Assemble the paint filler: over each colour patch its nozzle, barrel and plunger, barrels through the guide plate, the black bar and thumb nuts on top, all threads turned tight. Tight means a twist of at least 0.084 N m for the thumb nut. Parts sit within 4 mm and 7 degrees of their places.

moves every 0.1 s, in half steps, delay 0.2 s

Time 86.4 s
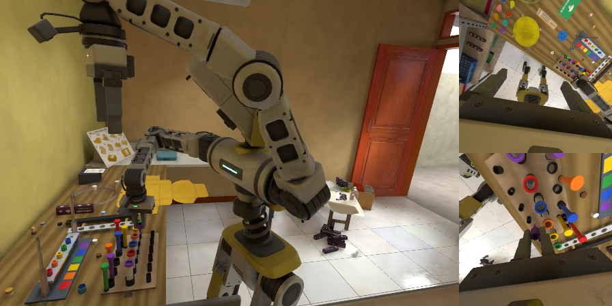C516 R420639464500598521400500500018e426565523 L447525363500600500444500583110e513500368

R392500519500508502500
R393500517500508502500
R394500520502510502500
R394500520502510502500
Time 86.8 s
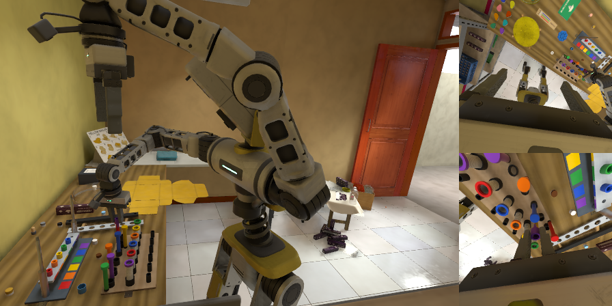C516 R397638469502598520400501507018e424565520 L447525363500600500444500583110e513500368

R392500519500510502500e476498456
R394502520500510502500
R399508518502508502500
R405518517502508500500
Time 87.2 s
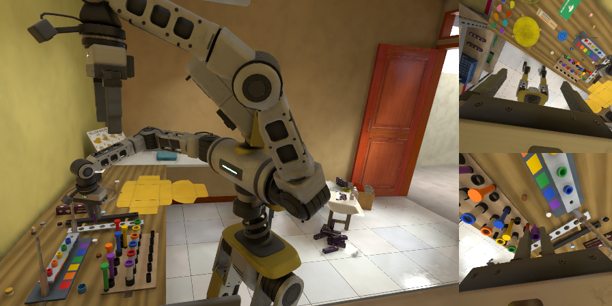C516 R374638473504598520401501515018e419565511 L447525364500600500444500583110e513500368

R421540513500508502500
R442566510
R465572505502502502500
R486562500
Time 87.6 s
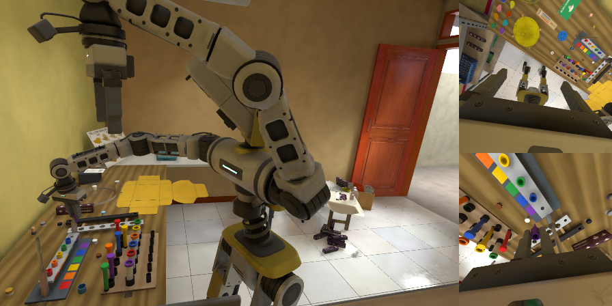C516 R355644476505598519402501521018e414572494 L447525363500600500444500583110e513500368

R496538499
R500516500
hold
hold
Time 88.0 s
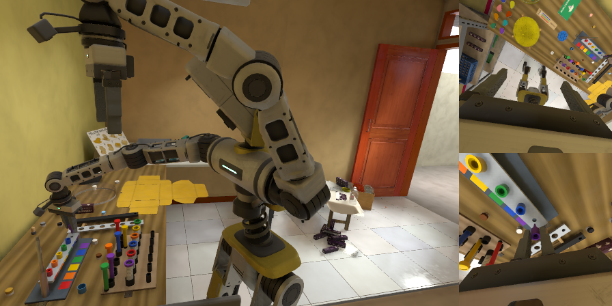C516 R352655477504598520402500521018e414578487 L447525363500600500444500583110e513500368

R500518500
R500534500
R500538498
R500534498
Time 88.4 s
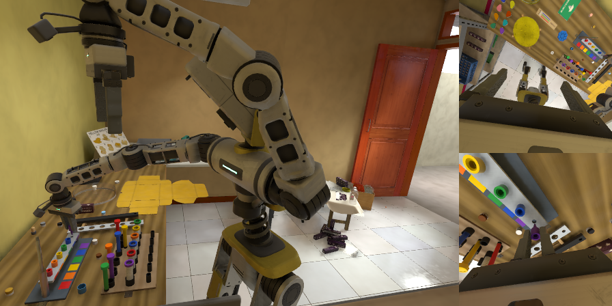C516 R352657477504598520402500521018e415580485 L447525363500600500444500583110e513500368

R500520500
R500508500
R500502500
hold
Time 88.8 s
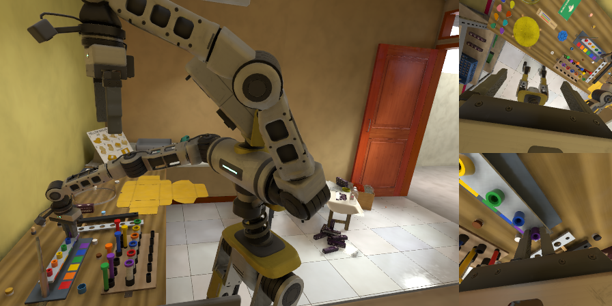C516 R352663477504598520402500521018e415584481 L447525363500600500444500583110e513500368

R500502500500500500524
hold
hold
hold
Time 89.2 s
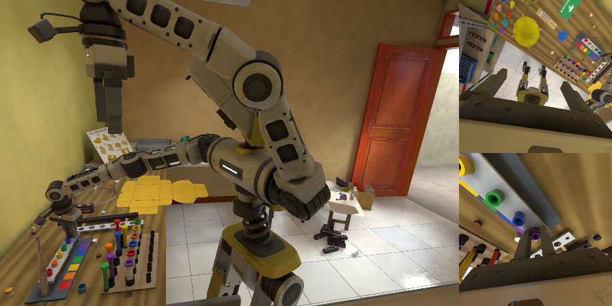C516 R352663477504598520402500521042e416584481 L447525363500600500444500583110e513500368

R500494500
R500470500498508502500
R500444500498520502500
R502422500495530503500e491446549
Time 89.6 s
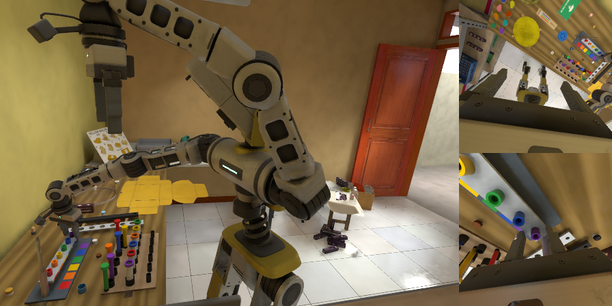C516 R352661476504598520403500524042e415582484 L447525363500600500444500583110e513500368

R502410498493534505500e495440554
R504410503493536505500
R504418503493536505500
R503428505494538503500
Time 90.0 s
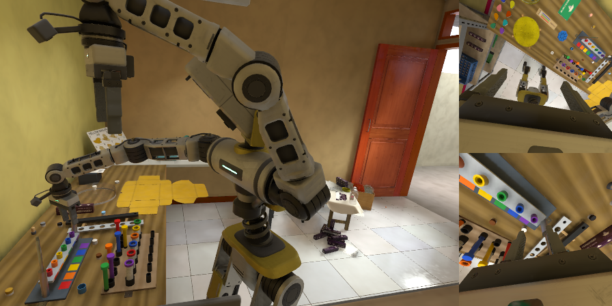C516 R352642477505599515411498546042e414570495 L447525363500600500444500583110e513501368

R505432509494536503500
R509424519495530503500
R519420537495526503500
R536440576497532504500
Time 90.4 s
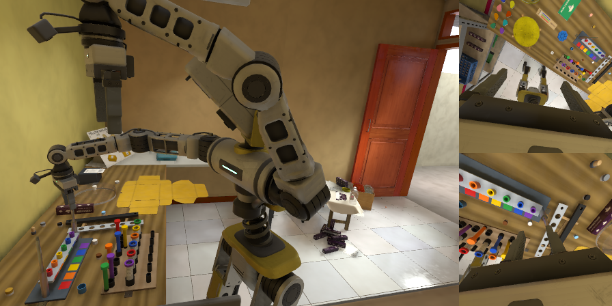C516 R353627477504600508425498567042e416564503 L447525363500600500444500583110e513501368

R556462615502542502500e550484602
R512488504502500502500 B500500500
hold
hold
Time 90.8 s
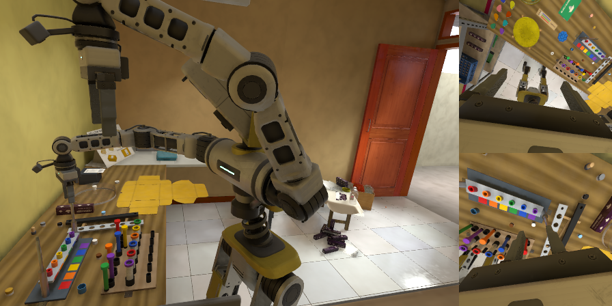C516 R353624477501600499428501569043e418563509 L446526363500600500444500583110e513501368

hold
hold
R507494507 L508498501
L506498501
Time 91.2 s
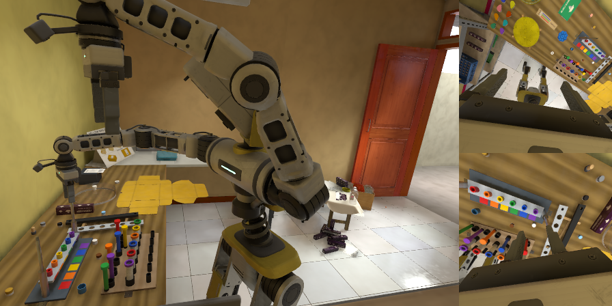C516 R353623477500600500428500569043e418563509 L447525363500600500444500583110e513501368

R505496505
R503498505
hold
R502500502
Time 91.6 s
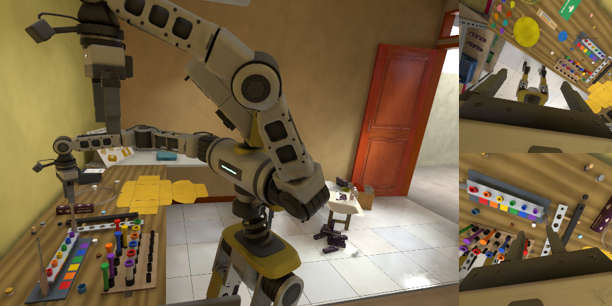C516 R353624477501600500429500570042e418563508 L447525363500600500444500583110e513501368

R500500502
R500494502
R502470502
R505450511500502500500
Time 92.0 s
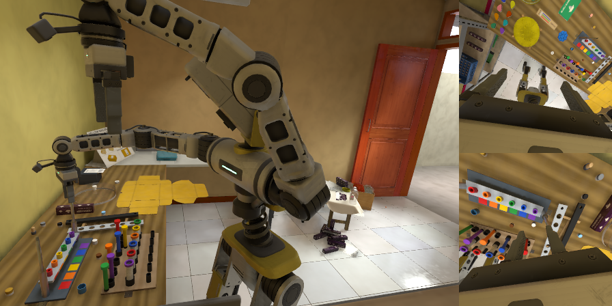C516 R353623477501600501429500570042e417563507 L447525363500600500444500583110e513501368

R517454535500508500500
R530472559500518500500
R536488576500528500500
R539498582500532500500
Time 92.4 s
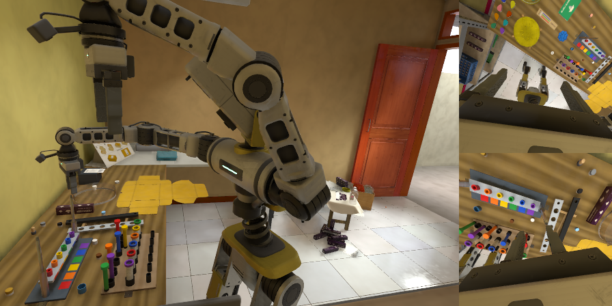C516 R356614484501600501434500575042e421560514 L447525363500600500444500583110e513501368

R543514583500534500500
R541534581500536500500
R535560570500532500500
R527582554498526500500
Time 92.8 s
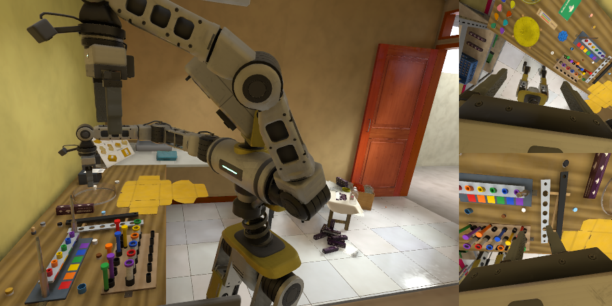C516 R365617502501600501455499589042e431562529 L448525363500600500444500583110e513501368

R519594537498514500500
R512600526
R508604517
R505604511
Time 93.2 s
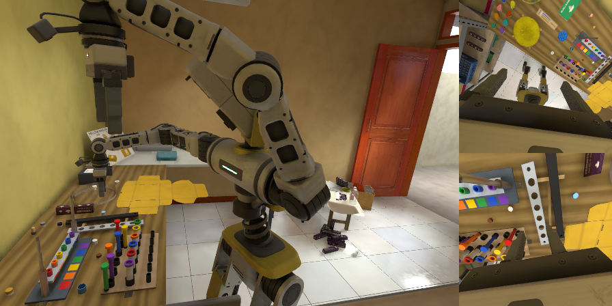C516 R370637511501600500467500594042e436565534 L447525363500600500444500583110e513501368

R503600507e475516476
R501592504
R500570502
R502552500
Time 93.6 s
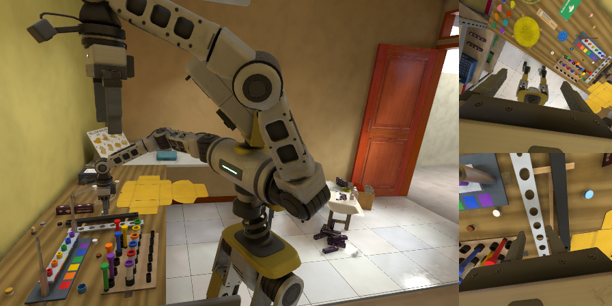C516 R370658513501600500466500594042e431569529 L447525363500600500444500583110e513500368

R500526498
hold
hold
hold
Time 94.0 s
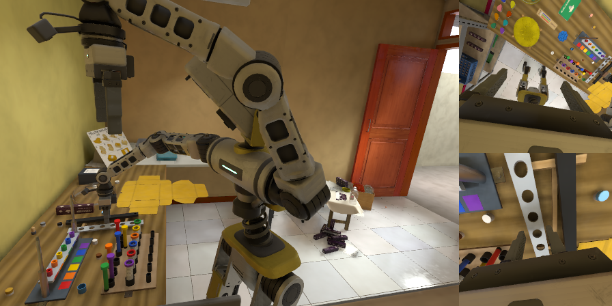C516 R371666513501600500466500594042e429572526 L447525363500600500444500583110e513500368

hold
hold
R498498500
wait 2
R500504498500500498513
R500522500502502498500
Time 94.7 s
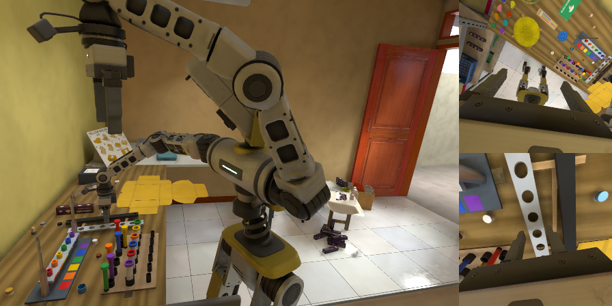C516 R370665513501600500466500594042e429572526 L447525363500600500444500583110e513500368

R500540500
R500544500
R500536500
R500520500
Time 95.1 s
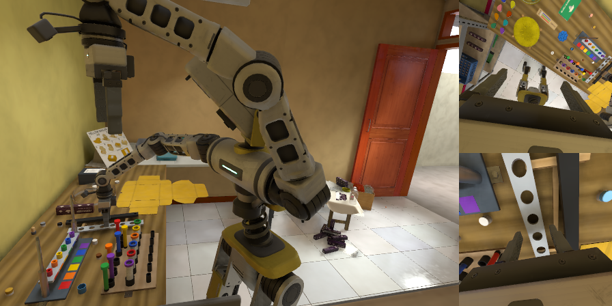C516 R370671512502600501467499594055e427575523 L447525363500600500444500583110e513500368

hold
hold
R500500500500500498472
hold
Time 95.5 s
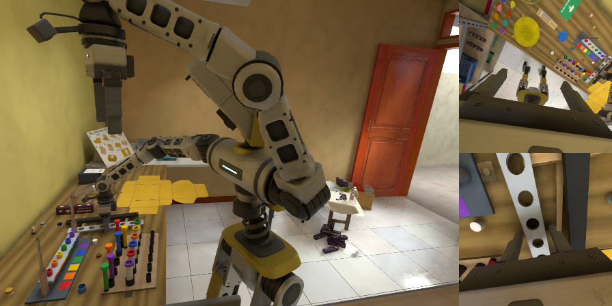C516 R370675513501600501467499594055e427577522 L447525363500600500444500583110e513500368

R500502500500500500500
hold
R500496500
R500474500
R500444500
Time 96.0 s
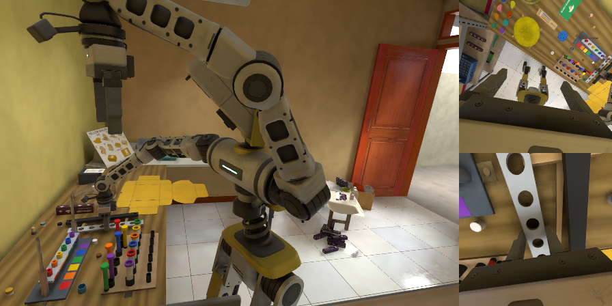C516 R370675513502600501467500594039e427577521 L447525363500600500444500583110e513500368

R500416500
R500400500
R500394500
R500394500
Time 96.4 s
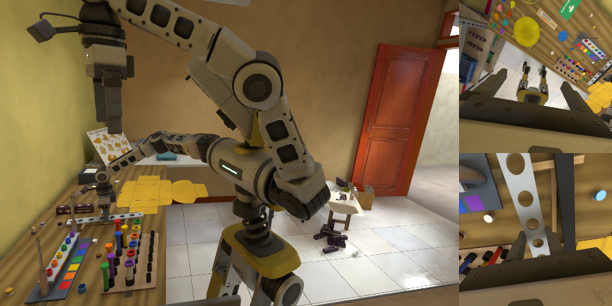C516 R370658513502600501467499594039e431570529 L447525363500600500444500583110e513500368

R500394500
R500396500500498500500
R500408500500486500500
R500420500500472500500
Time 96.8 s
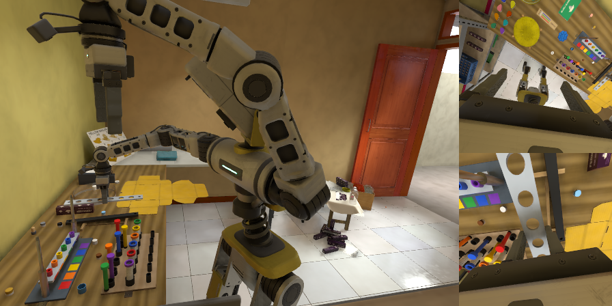C516 R370635513502600501467499594039e436565534 L447525363500600500444500583110e513500368

R499428494500464500500
R496436485500462500500
R494450469500464500500
R492464456500464498500
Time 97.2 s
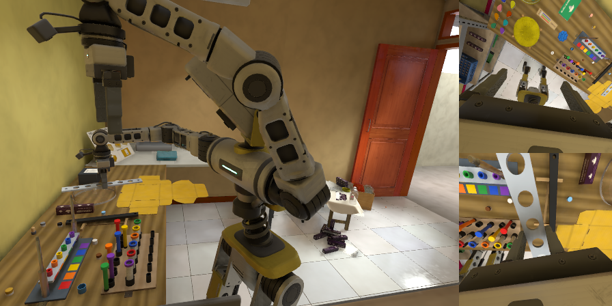C516 R370619511501600501445499583039e437563535 L447525363500600500444500583110e513500368

R491476450500464500500
R489486450500464500500e479488477 Le500502500
R488492444500464500500
R487492437500464500500
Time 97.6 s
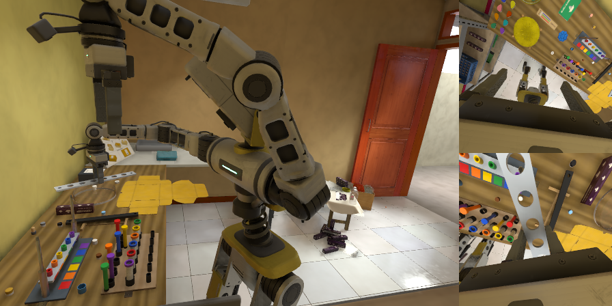C516 R368614501501600502424500565039e433562531 L447525363500600500444500583110e513500368

R487498434500464500500
R486500431498464500500
R486500427498464500500
R486498427500464502500
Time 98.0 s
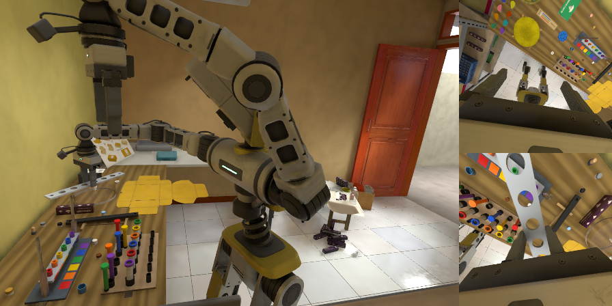C516 R365613487501600502409500542039e426560523 L447525363500600500444500583110e513501368

R486498427500464502500
R486498429500464500500
R486500429500464500500
R486500429500464502500
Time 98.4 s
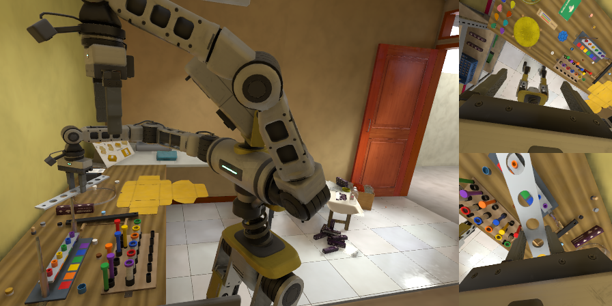C516 R362613471500600501401500516039e420560513 L447525363500600500444500583110e513501368

R487502434500464502500e481492449
R489504438500464500500
R488512444500470500500
R489524450500478500500
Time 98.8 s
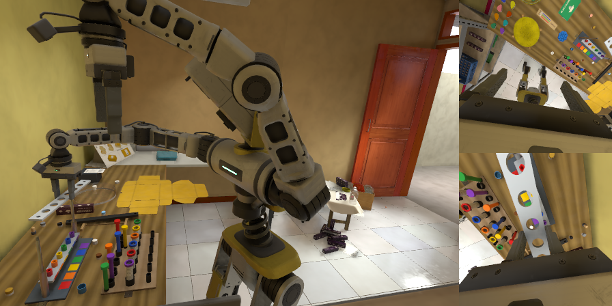C516 R359613457500600501401500488039e416559501 L447525363500600500444500583110e512502368

R494534471500488500500
R499538490
R500524500
hold
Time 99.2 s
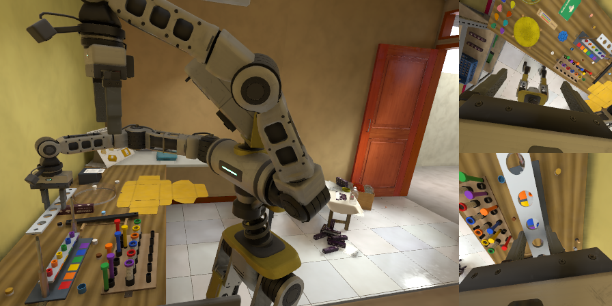C516 R358620450500600502403500477039e414562495 L447525363500600500444500583110e512501368

hold
hold
hold
R500500502
hold
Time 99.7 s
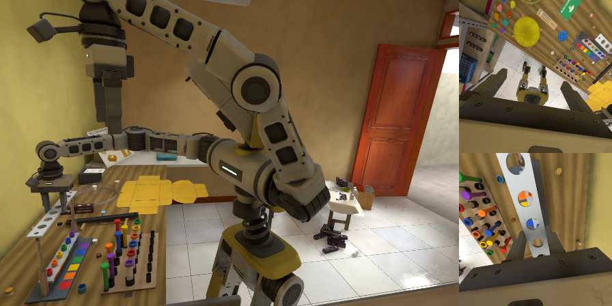C516 R358621450500600501403500478039e414562495 L447525363500600500444500583110e512501368

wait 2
R502502500
R502508500
R502514500
R500518500
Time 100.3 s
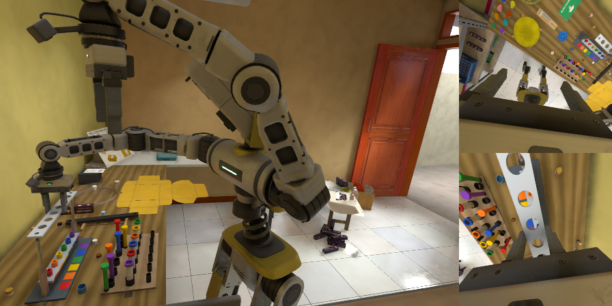C516 R358622450500600501403500478039e414563495 L447525363500600500444500583110e512501368

R500522500
R500522498
R500514500
hold
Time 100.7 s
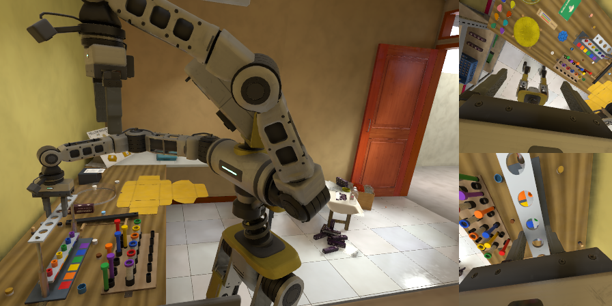C516 R358627450500600501403500478039e414565495 L447525363500600500444500583110e512501368

hold
hold
R500522500
R500548500
R500562500
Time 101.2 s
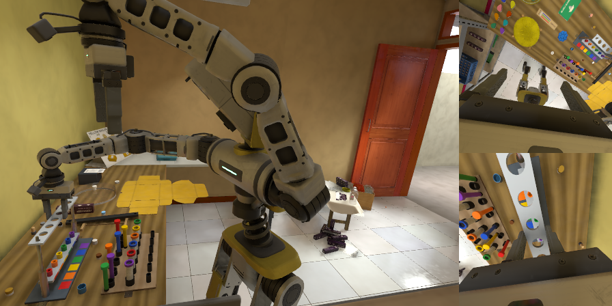C516 R358628450500600501403500478039e414566494 L447525363500600500444500583110e512501368

R500564498e500522488
R500564498e498522484
R500562500
R500554500
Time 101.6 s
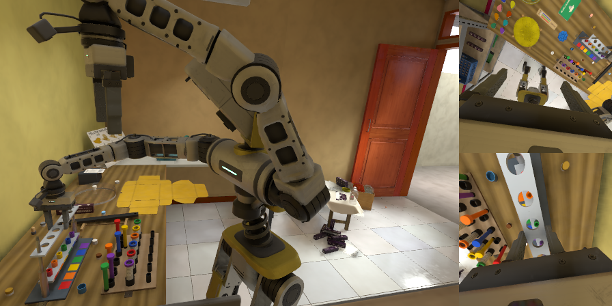C516 R358641450500600501403500478039e414571492 L447525363500600500444500583110e513501368

R500542500
R500522500
hold
hold
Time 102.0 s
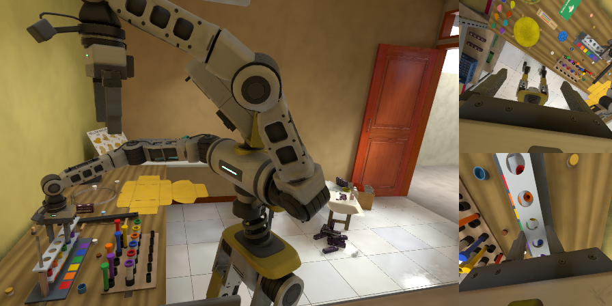C516 R358652450500600502403500478039e414576490 L447525363500600500444500583110e513501368

R500500500
hold
hold
R500500500500500500510
R500500500500500500508
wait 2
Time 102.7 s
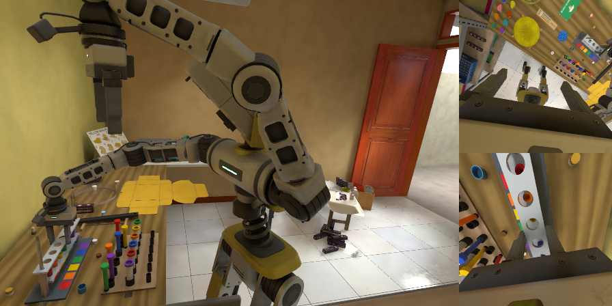C516 R358652450500600502403500478048e414576489 L447525363500600500444500583110e513501368

R502488500498500500500
R502464498496500499500
R523454497492502499500
R559464494486502496500
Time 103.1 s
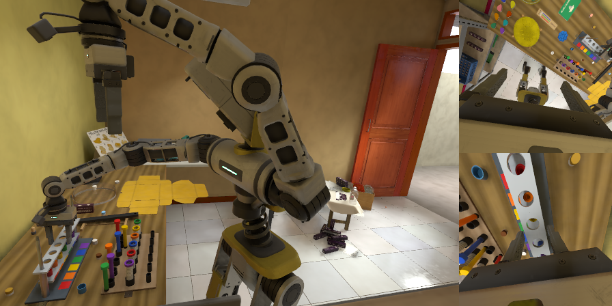C516 R358651450500600501403500478047e414574491 L447525363500600500444500583110e513501368

R586480492484502496500
R596492492484502496500e525482578
R602500492486502496500e529488569 Le502496500
R602500492486502496500e529496563
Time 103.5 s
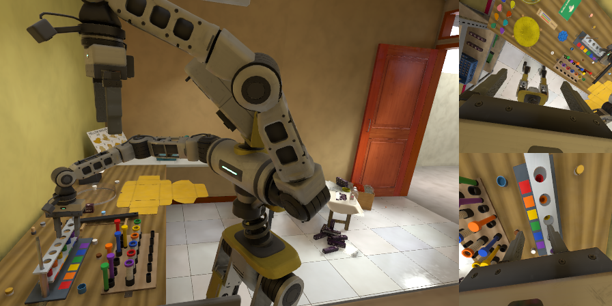C516 R372644448501600491402499479047e418570507 L447525363500600500444500583110e512502368

R602500492486502496500e530496557
R602502492486502496500
R600502492486502496500
R600500492486502496500
